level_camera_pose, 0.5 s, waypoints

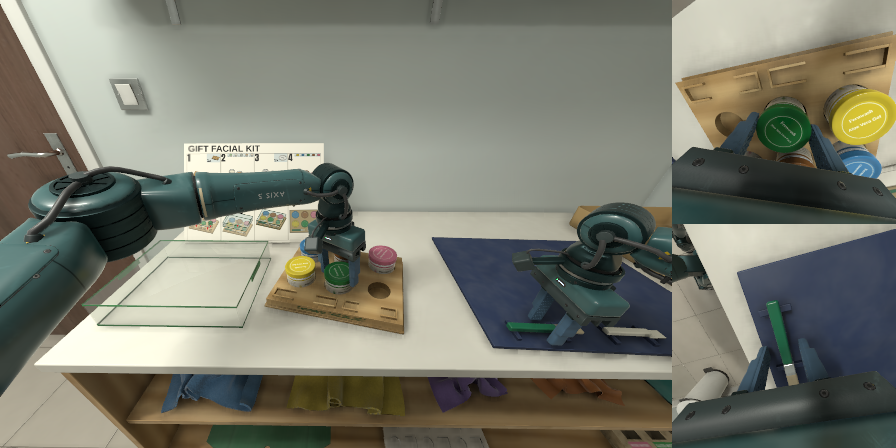R 384 371 280, 0 100 1, 5 -1 100, 40. L 7 347 396, 7 100 2, -79 4 61, 69. Base. Camera 400, 0 49 87, 100 0 0
R596593320500600501505499600040 L502587349507600502421504561069 B500500500

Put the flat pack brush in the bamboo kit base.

R596593320500600501505499600008 L502589349507600502422504562058
